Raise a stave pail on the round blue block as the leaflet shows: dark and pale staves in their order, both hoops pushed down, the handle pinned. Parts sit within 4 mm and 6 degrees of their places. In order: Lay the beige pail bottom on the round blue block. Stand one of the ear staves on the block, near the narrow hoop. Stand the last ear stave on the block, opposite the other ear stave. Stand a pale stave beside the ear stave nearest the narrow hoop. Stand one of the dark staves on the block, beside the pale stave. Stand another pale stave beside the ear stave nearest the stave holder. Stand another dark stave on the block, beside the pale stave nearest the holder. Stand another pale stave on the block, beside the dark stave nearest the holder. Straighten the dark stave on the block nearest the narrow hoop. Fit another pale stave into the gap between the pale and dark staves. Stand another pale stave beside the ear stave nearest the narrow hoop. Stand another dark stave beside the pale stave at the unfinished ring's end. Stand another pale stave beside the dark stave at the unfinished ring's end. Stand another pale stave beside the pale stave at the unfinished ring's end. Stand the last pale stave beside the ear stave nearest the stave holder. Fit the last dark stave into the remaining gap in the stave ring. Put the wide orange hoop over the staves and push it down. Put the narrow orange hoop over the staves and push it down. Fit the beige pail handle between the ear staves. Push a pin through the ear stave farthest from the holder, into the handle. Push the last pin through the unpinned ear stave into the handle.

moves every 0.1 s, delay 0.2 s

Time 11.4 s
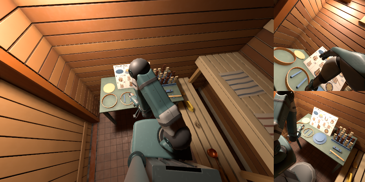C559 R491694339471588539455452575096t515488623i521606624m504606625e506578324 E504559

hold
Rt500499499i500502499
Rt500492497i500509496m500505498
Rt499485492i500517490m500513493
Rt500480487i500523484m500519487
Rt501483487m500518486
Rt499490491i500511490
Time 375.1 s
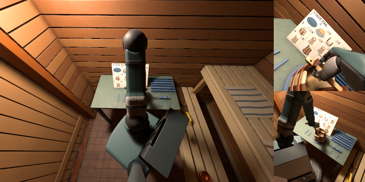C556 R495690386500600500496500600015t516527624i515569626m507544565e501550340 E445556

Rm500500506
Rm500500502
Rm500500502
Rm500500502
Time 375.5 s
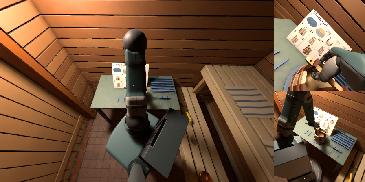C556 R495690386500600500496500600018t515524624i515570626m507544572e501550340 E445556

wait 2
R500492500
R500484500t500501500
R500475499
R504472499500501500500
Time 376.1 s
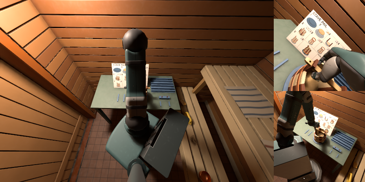C556 R495687385500600500496500600018t515523624i515570626m507544574e501549338 E445556

R522481499500506500500
R542494498500512500500
R555500498500515500500
R560500497500516500500
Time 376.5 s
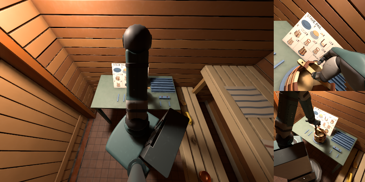C556 R502678385500600500503500600017t516524624i515570626m507544574e503542329 E445556

R562500496500517499500
R563500496500516499500
R563501496500516499500
R564504495500515499500
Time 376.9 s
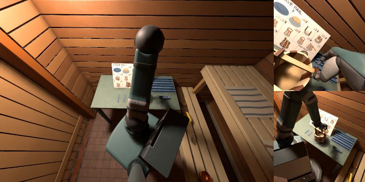C556 R526678384499600500527500596017t516524624i515570626m507544574e513542328 E445556

R563509496500514499500
R561516496500514499500
R556526495500512499500
R549536495500510499500
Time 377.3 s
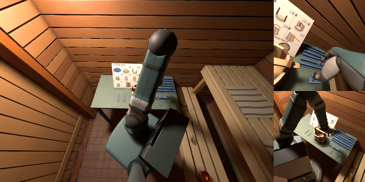C556 R552681384499600500548500588017t516524624i515570626m507544574e525545328 E445556

R539545496500508499500
R529552497500506499500
R519554497
R511551498500502499500
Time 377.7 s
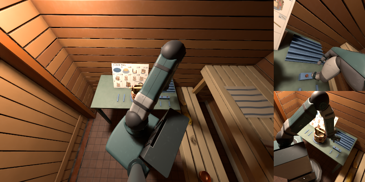C556 R570698383499600500559501580017t516524624i515570626m507544574e540558336 E445556

R505538498
R501523499
R500511499
hold
